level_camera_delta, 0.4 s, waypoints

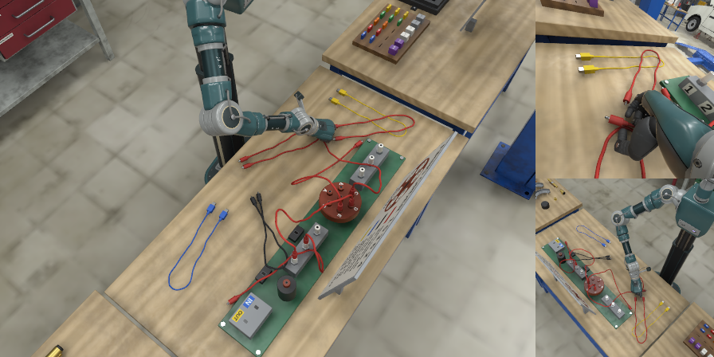R 124 1383 1055, -12 94 31, 98 7 17, 13, tips 17 28 107, 17 67 108, 6 43 74, -10 40 66, -21 39 60. Base. Camera 2181, -4 85 53, 100 5 0

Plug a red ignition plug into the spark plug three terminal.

R500501498500500500493t501505500i500494500m500500500r500500500l500499500 B500500500
